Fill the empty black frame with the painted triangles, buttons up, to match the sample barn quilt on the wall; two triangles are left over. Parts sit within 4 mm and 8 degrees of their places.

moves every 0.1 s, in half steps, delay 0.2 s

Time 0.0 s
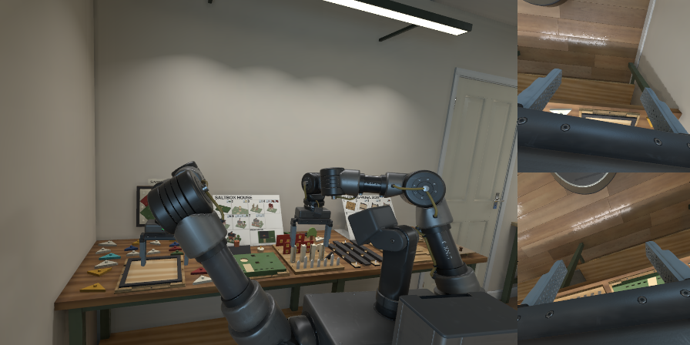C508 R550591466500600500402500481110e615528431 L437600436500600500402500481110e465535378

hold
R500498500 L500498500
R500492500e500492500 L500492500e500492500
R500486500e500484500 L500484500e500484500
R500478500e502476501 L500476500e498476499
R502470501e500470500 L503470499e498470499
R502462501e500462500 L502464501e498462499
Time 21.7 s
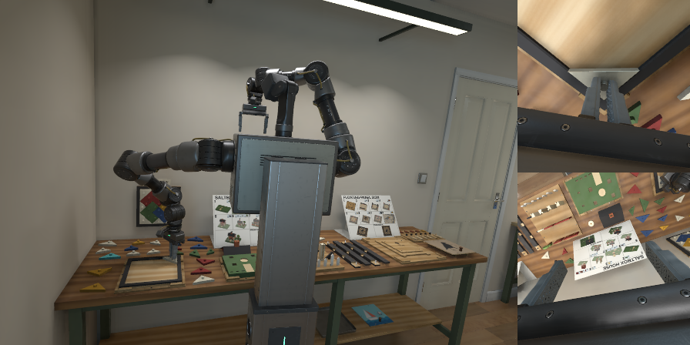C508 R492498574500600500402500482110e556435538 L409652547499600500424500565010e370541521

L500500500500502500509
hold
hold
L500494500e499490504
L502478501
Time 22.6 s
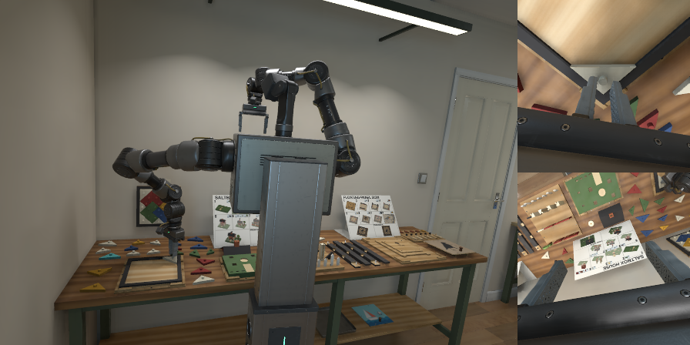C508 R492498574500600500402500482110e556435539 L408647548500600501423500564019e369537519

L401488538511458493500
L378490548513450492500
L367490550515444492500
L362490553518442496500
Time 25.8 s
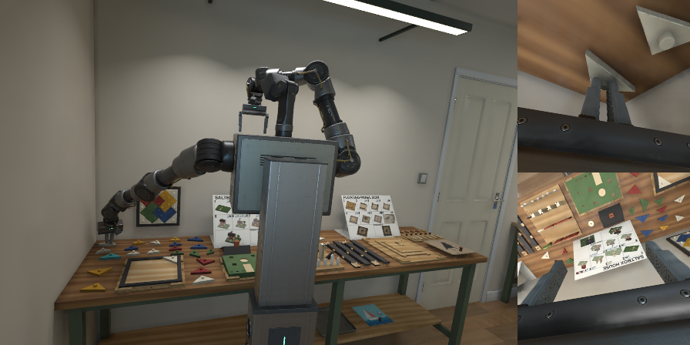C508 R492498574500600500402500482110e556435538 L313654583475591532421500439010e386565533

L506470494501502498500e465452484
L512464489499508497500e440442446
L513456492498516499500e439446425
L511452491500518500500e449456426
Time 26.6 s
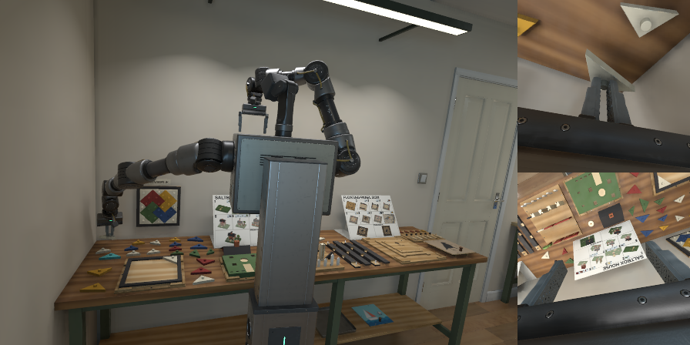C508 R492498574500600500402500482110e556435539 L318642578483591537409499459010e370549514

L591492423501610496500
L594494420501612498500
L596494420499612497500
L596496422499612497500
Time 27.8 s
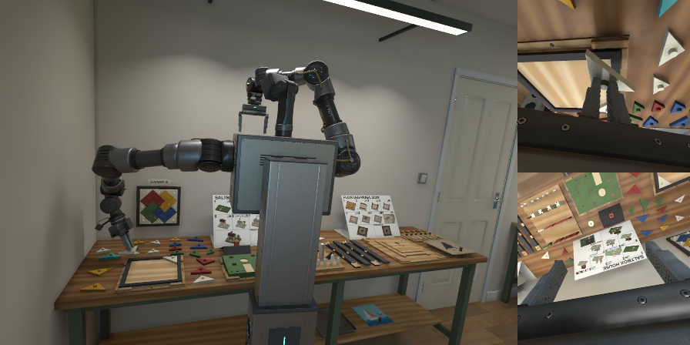C508 R492498574500600500402500482110e556435538 L368639531539592492520500598010e364534495

L556508396498612499500
L548508396498612499500
L539508403498602499500
L529506413498590499500
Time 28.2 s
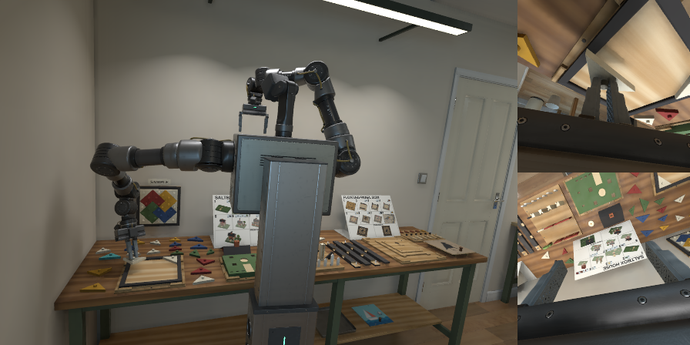C508 R492498574500600500402500482110e556435538 L378640512523591467582500558010e363533493

L520508435500568500500
L512512458500546500500
L506518477500524500500
L503524491
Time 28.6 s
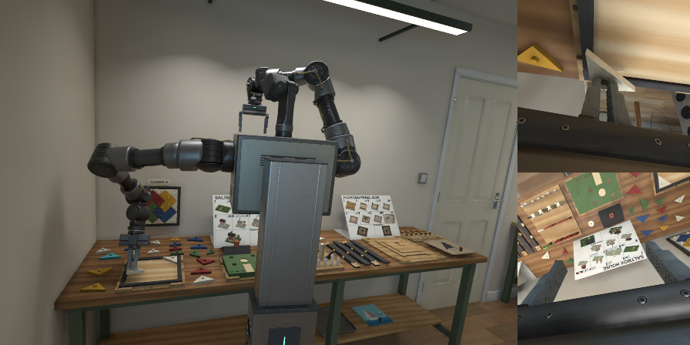C508 R492498574500600500402500482110e556435538 L383642498504591459599500512010e363534490

L501520498
L500512500
hold
hold
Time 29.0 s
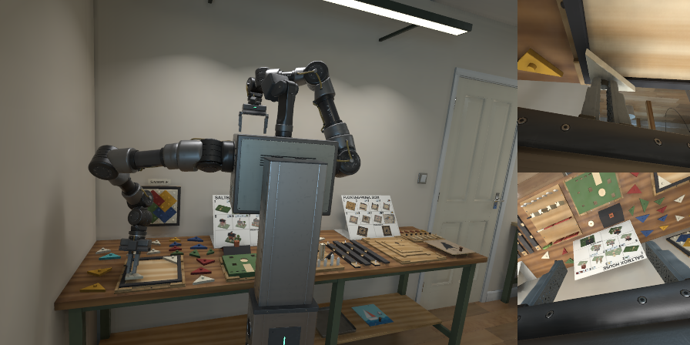C508 R492498574500600500402500482110e556435538 L383646497503591459600500507010e364536491

hold
L502500501
L502506501
L503510499500502500500
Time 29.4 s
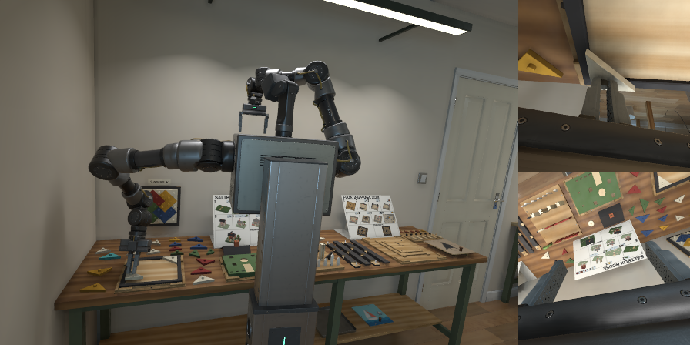C508 R492498574500600500402500482110e556435538 L383646497503591459600500508010e364536491

L501512498
L500512500
L500512500
L499510497
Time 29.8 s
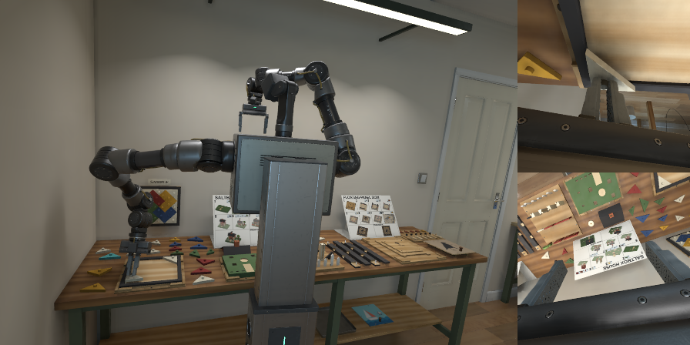C508 R492498574500600500402500482110e556435538 L383648497503591459600500507010e364537493

L497508495
L499506497
L501504498
hold
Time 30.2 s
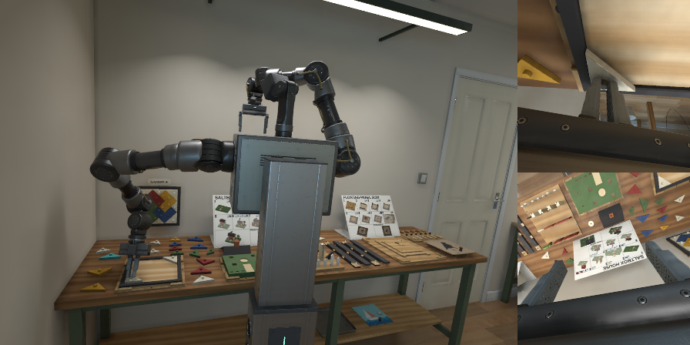C508 R492498574500600500402500482110e556435538 L383650496503591459600500507010e364538493

L500500500
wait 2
L500500500500500500510
L500500500500500500509
hold
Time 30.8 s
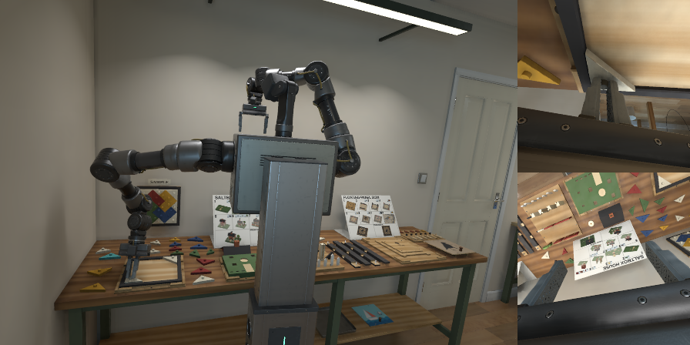C508 R492498574500600500402500482110e556435538 L383650496503591459600500507020e364538493

hold
L502494501
L502478501
L495468503502498501500
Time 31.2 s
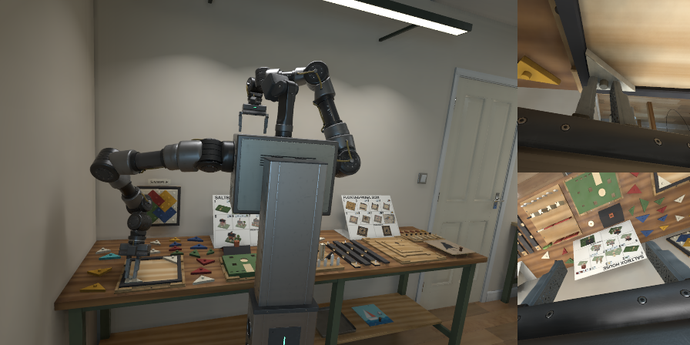C508 R492498574500600500402500482110e556435538 L383650496503591459600500507019e364538493

L481468506506496500500
L456478517513492500500
L427486530523488501500
L399494542530482504500
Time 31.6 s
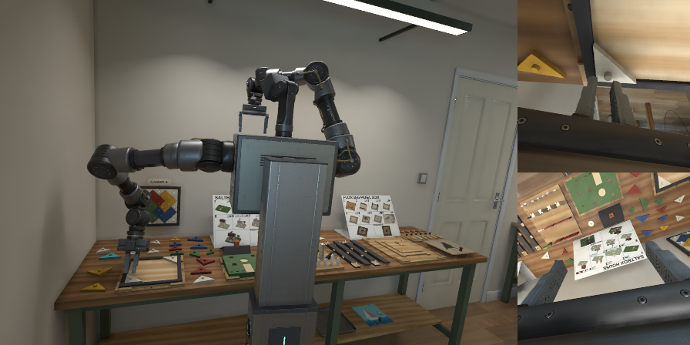C508 R492498574500600500402500482110e556435538 L379645498503593463600500509019e363533488

L378498550536478506500
L371502552537478508500
L381506547535480510500
L404510540528484510500
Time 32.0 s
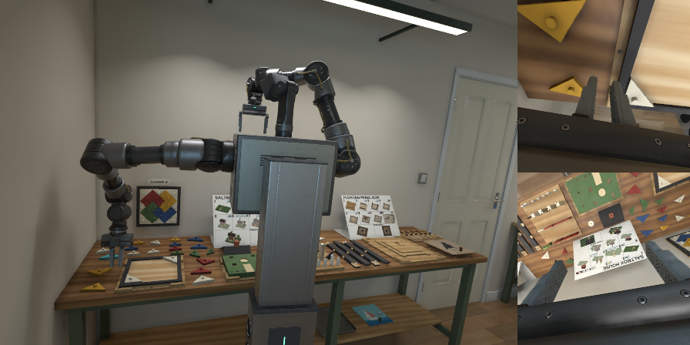C508 R492498574500600500402500482110e556435538 L357644507504599484597500523019e363528479

L436512527519490506500
L463520515511494504500
L485534508
L497544501
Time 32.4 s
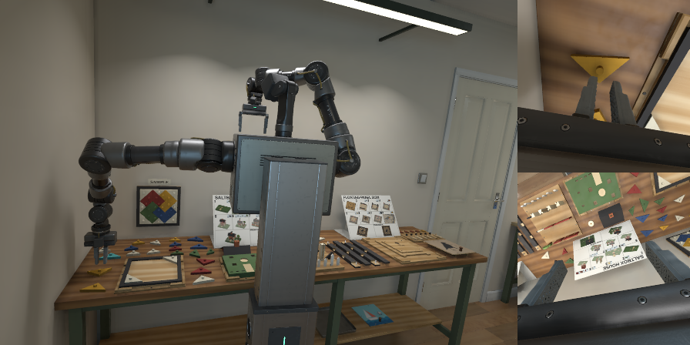C508 R492498574500600500402500482110e556435538 L343647513501600499595500530019e363529479

L502542501
L501530498e501510522
L500514500
hold
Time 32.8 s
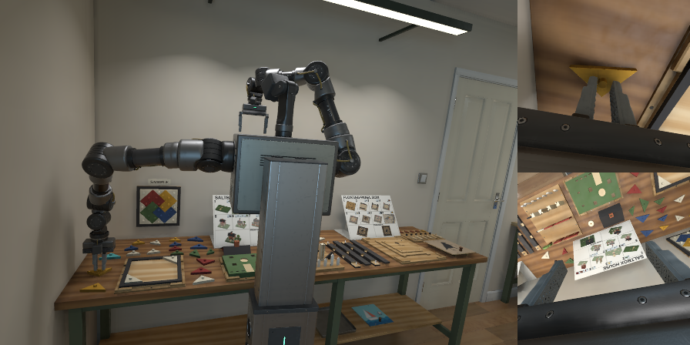C508 R492498574500600500402500482110e556435538 L342654513500600500595500531019e363533484

hold
hold
L500498500500500500481
L500500500
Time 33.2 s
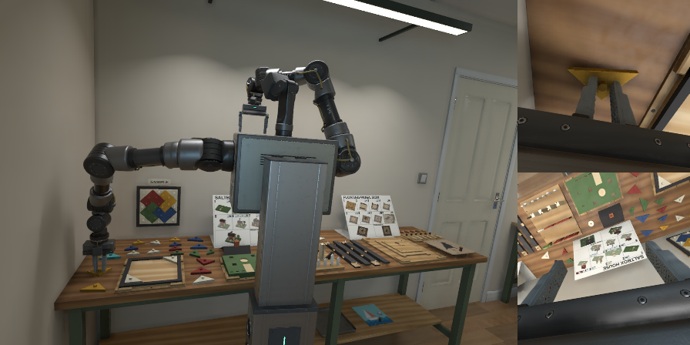C508 R492498574500600500402500482110e556435539 L343655513500600500595500531019e363533485

hold
hold
L501498498
L500486500
L500470500
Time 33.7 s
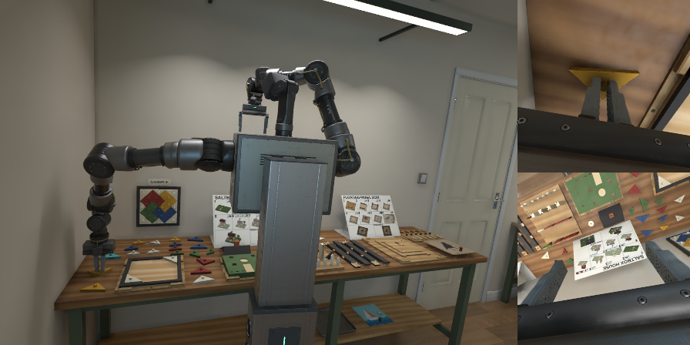C508 R492498574500600500402500482110e556435539 L342655513500600500595500531010e363533485

L511448506500506500500
L530434512500512500500
L558440522500524500500
L582460532500536500500
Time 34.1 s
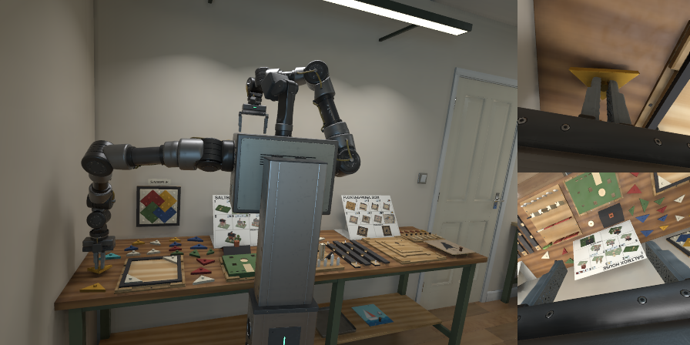C508 R492498574500600500402500482110e556435539 L344648513500600500596500529010e363528479

L606476544500548500500
L618486550499552497500
L626494551499554497500
L628500551499556497500
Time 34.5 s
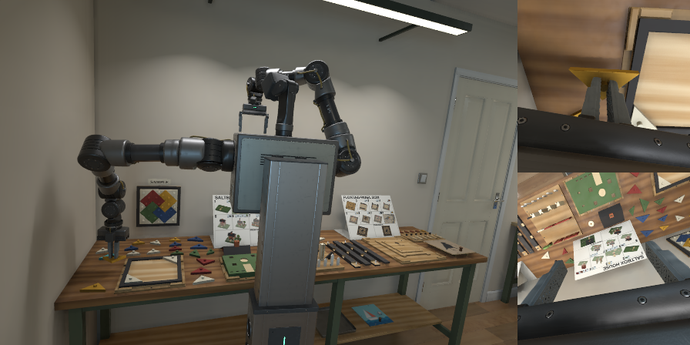C508 R492498574500600500402500482110e556435539 L360640520499600500600501503010e363526478

L629504550500556500500
L626506551500556500500e501532585
L614510544500550500500
L598510541500544500500
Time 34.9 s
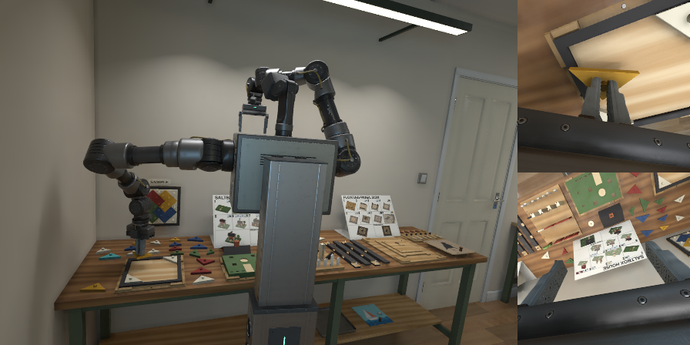C508 R492498574500600500402500482110e556435539 L385640530500600500594500466010e363532491

L573514529499532497500
L547516518499520497500
L523522508500510500500
L508524501
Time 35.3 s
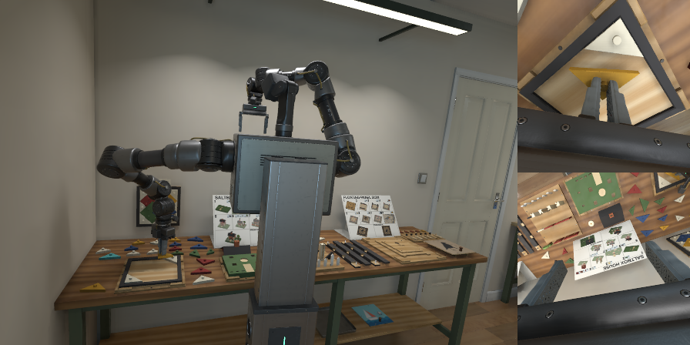C508 R492498574500600500402500482110e556435538 L402643537500600499582500442010e365538505

L501520498
hold
hold
hold
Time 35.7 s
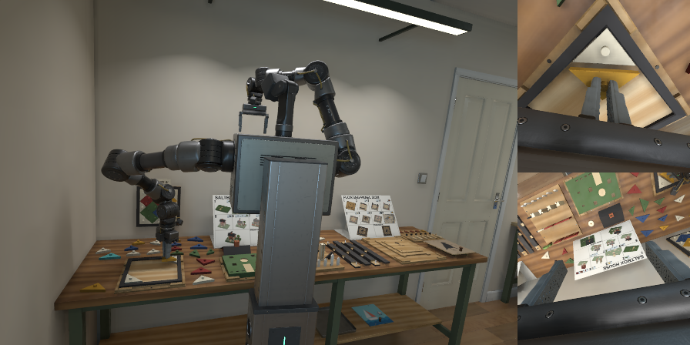C508 R492498574500600500402500482110e556435538 L404647538500600500580500440010e366540507

L500500500
L499504502
L501508503
L502512501
L500512500
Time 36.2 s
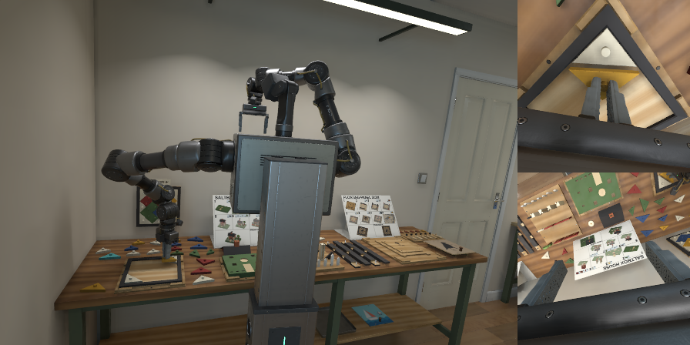C508 R492498574500600500402500482110e556435538 L404648538500600500580500440010e366540507

L500512500
L501512503
L503510503
L501508503
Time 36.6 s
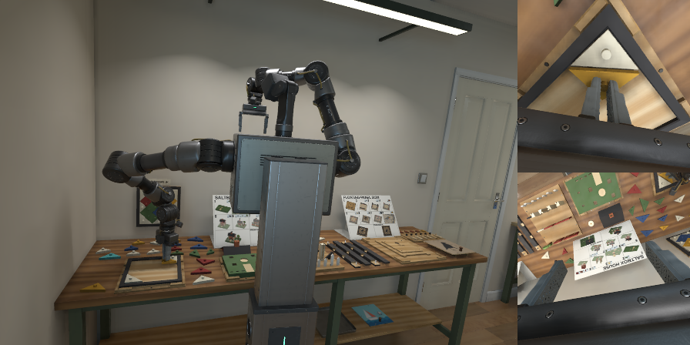C508 R492498574500600500402500482110e556435538 L404650538500600499580500440010e367542508

hold
hold
hold
L500500500500500500510
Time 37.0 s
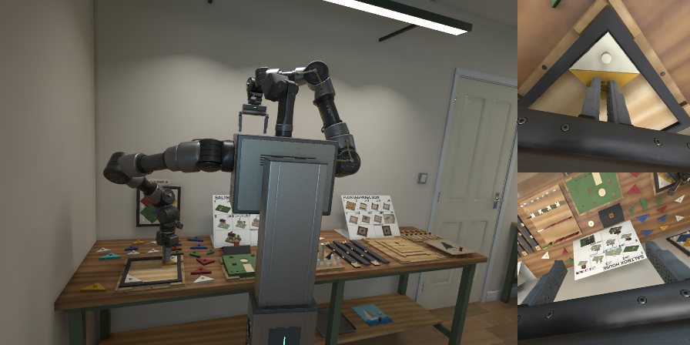C508 R492498574500600500402500482110e556435538 L404651538500600499580500440010e367542508

L500500500500500500509
hold
hold
L502494501
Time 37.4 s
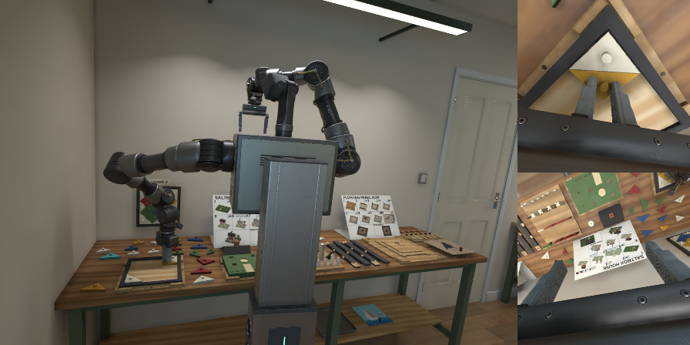C508 R492498574500600500402500482110e556435538 L404652538500600499580500440019e367542508

L502480501
L503468503500498500500
L510468514500494500500
L525474534500488500500
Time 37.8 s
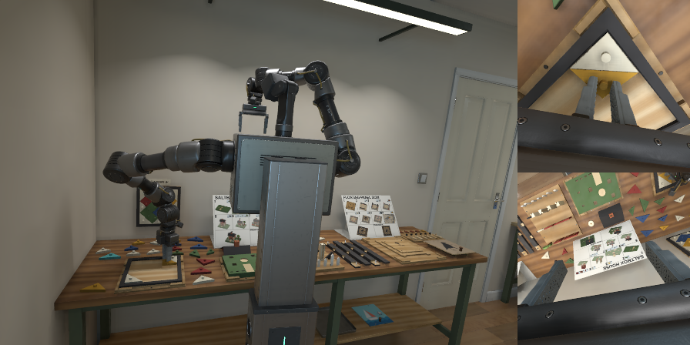C508 R492498574500600500402500482110e556435538 L404648539500600500580500440019e366541508

L545482561500478500500
L561488584500470500500e533514597
L574494601500464500500e547518617
L578500606500460500500e559520621
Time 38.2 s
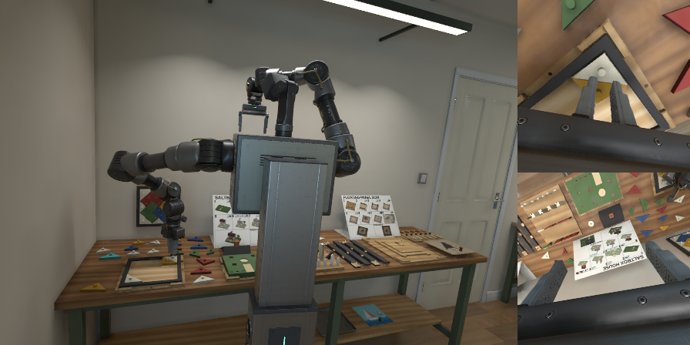C508 R492498574500600500402500482110e556435538 L412644549500600500587500451019e370542518

L573506596500464500500
L560508579500470500500
L539512553500480500500
L522520529500488500500
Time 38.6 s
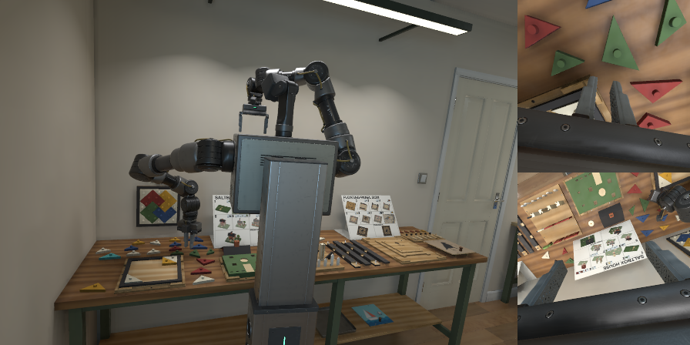C508 R492498574500600500402500482110e556435538 L426645568500600500596500474019e381546539

L509534511
L504544506
L500542500
L500530500
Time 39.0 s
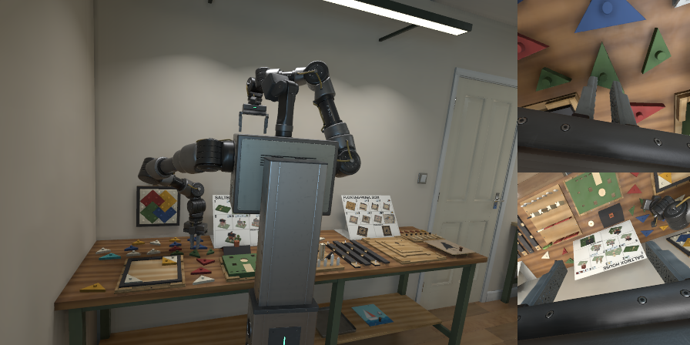C508 R492498574500600500402500482110e556435538 L429651572500600499598500479019e385550543

L500514500
L500504500
hold
hold
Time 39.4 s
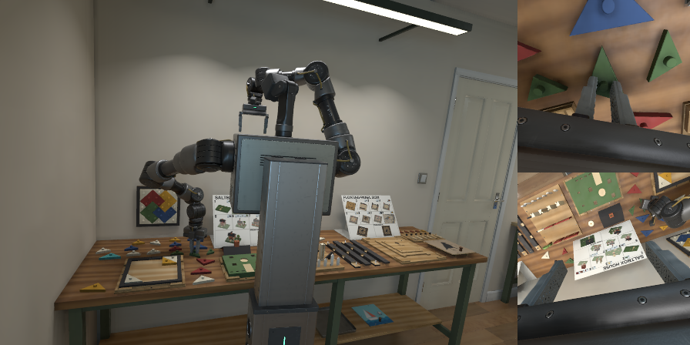C508 R492498574500600500402500482110e556435538 L429655572500600500598500479019e386553543

L500500500500500500481
hold
hold
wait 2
L500488500
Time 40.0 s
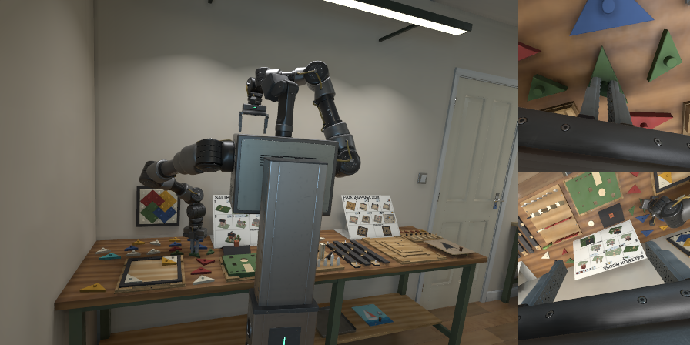C508 R492498574500600500402500482110e556435538 L429655572500600500598500479010e386553543

L500472500
L497450495500490500500
L494436485500478500500
L484440472500454500500
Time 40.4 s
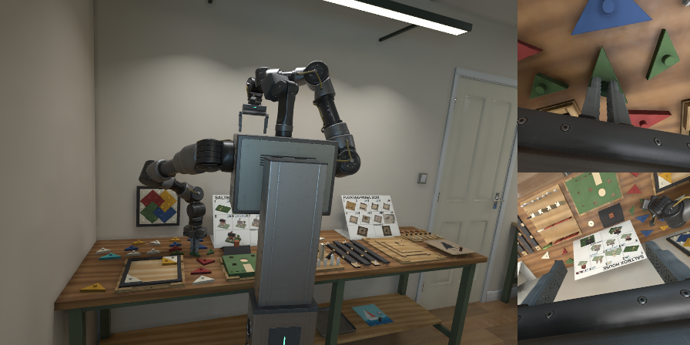C508 R492498574500600500402500482110e556435538 L429652572500600500598500479010e384550542

L474462458500432500500
L465480446500410500500e465484448
L460490438498398499500
L459492434498390499500
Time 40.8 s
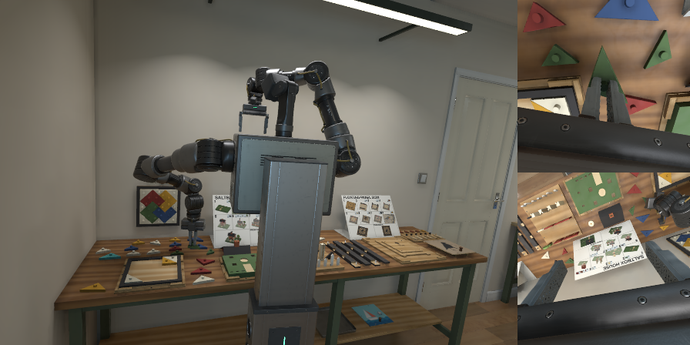C508 R492498574500600500402500482110e556435539 L425642566500600501599500514010e378545535

L458494431498388499500
L458494431500388500500
L458494431500388500500
L460496432500388500500
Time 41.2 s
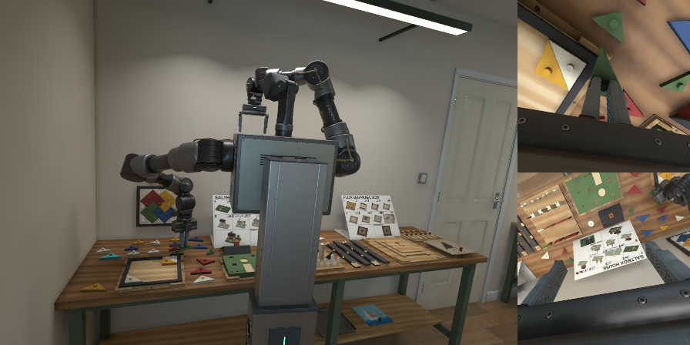C508 R492498574500600500402500482110e556435539 L417640553500600500564500577010e371543520

L459498434500388500500e475476424
L459498434500388500500
L459500434500388500500
L458502431498388499500
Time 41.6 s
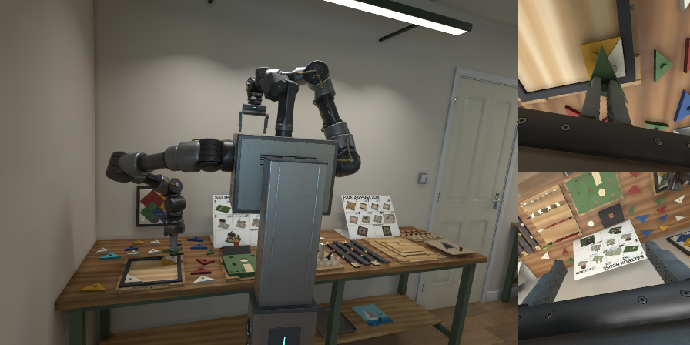C508 R492498574500600500402500482110e556435539 L409640539500600501493499600010e366539505

L457504433498390499500
L457504433500390500500
L459504434500388500500
L460506432500388500500
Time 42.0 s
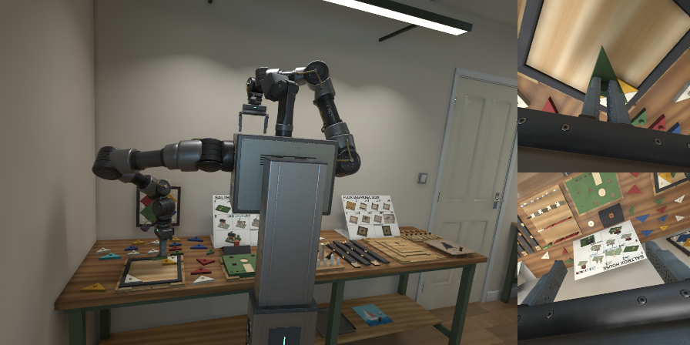C508 R492498574500600500402500482110e556435539 L400640526500600500427500568010e363534490

L459508434500390500500
L462508439500398500500
L467506447500410500500
L475508460500434500500
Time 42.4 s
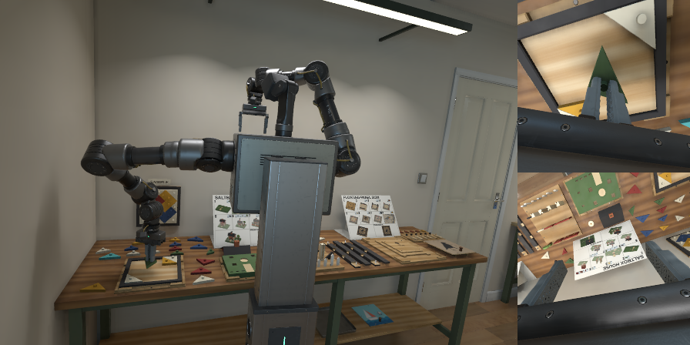C508 R492498574500600500402500482110e556435539 L391642512500600500400500492010e363528478

L486514474500458500500
L492520487500478500500
L497524495
L500520500
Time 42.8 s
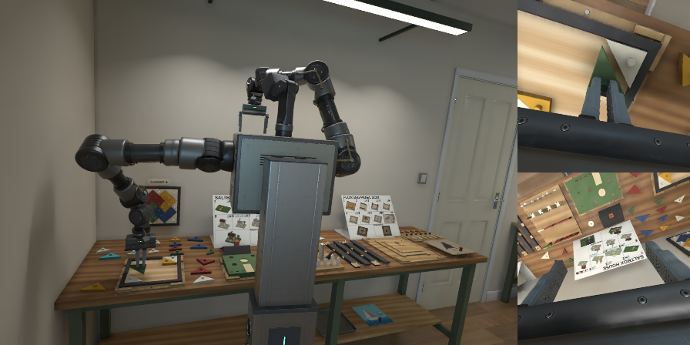C508 R492498574500600500402500482110e556435539 L388644506500600499409500459010e364526474

hold
hold
hold
hold
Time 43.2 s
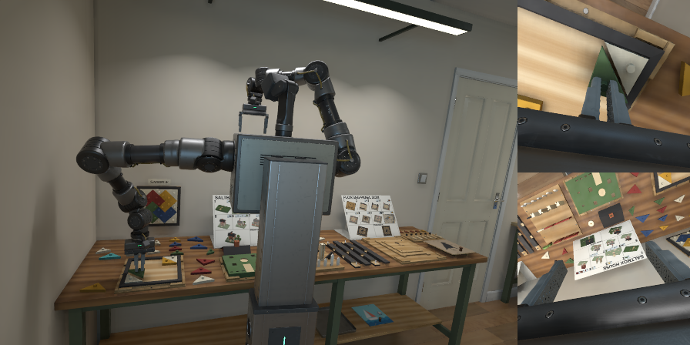C508 R492498574500600500402500482110e556435539 L387647506500600499409500458010e364527476

hold
L500502500
L500506500
L501510498
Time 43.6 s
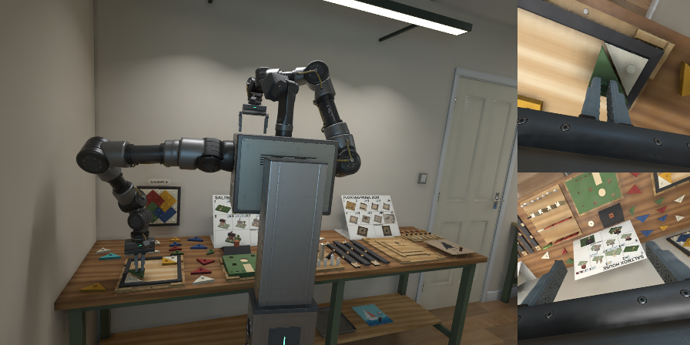C508 R492498574500600500402500482110e556435539 L387647506500600499409500458010e364527476

L503512499
L501512498
L499512497
L499512497
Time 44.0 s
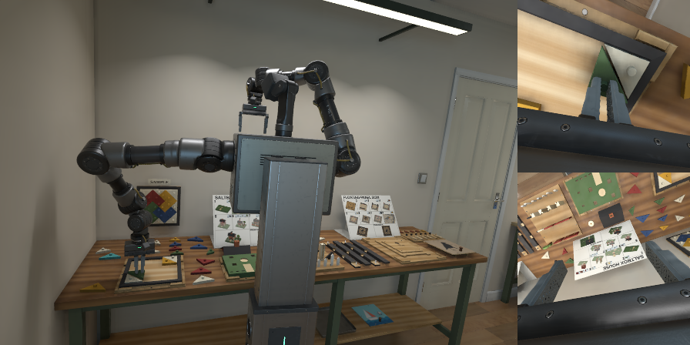C508 R492498574500600500402500482110e556435539 L388649505500600499409500458010e364529477

L499510497
L501506498
hold
hold
